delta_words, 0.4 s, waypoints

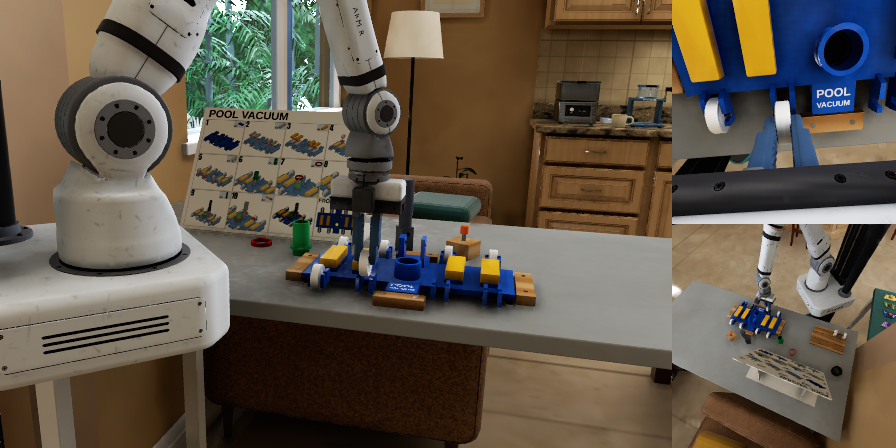R 54 278 917, 0 100 0, 97 0 -26, 13. Base. Camera 1169, 1 24 97, 100 -2 0

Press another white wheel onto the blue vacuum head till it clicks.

R down 2 close 13 B500500500
